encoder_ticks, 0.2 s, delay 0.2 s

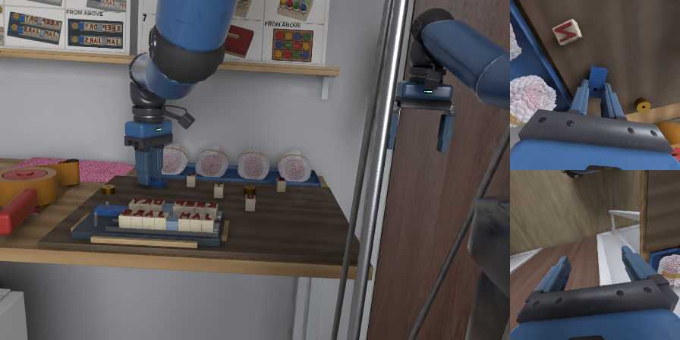R joints -14 27 85 0 -113 14, 571 -93 137, 0 0 -100, 0 100 0, 94. L joints 26 34 54 0 -87 38, 576 457 26, 1 0 -100, -90 43 -1, 26. Torso joints 773. Base. Camera -300 190 288, 97 4 -25, 6 -100 6
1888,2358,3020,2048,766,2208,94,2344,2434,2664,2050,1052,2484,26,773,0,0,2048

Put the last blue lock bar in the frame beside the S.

1888,2358,3020,2048,766,2208,94,2344,2426,2733,2050,992,2484,12,774,0,0,2048
